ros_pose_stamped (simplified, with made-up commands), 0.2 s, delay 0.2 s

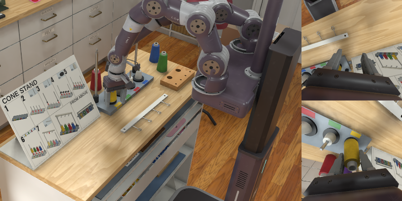R 527 150 86, 15 10 -98, -57 82 0, 46. L 413 289 130, 0 0 -100, 51 86 0, 60. Base. Camera -371 1495 1188, 37 -72 -59, -85 -51 9
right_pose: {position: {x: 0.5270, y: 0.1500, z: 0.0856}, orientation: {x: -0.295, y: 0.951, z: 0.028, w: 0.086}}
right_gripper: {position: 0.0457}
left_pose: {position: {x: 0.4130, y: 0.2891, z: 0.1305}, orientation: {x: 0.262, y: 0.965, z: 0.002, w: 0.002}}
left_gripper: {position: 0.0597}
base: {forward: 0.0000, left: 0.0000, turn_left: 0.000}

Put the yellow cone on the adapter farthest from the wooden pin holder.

right_pose: {position: {x: 0.5268, y: 0.1496, z: 0.0847}, orientation: {x: -0.295, y: 0.951, z: 0.028, w: 0.086}}
right_gripper: {position: 0.0567}
left_pose: {position: {x: 0.4132, y: 0.2892, z: 0.1302}, orientation: {x: 0.262, y: 0.965, z: 0.002, w: 0.002}}
base: {forward: -0.0001, left: 0.0002, turn_left: 0.000}
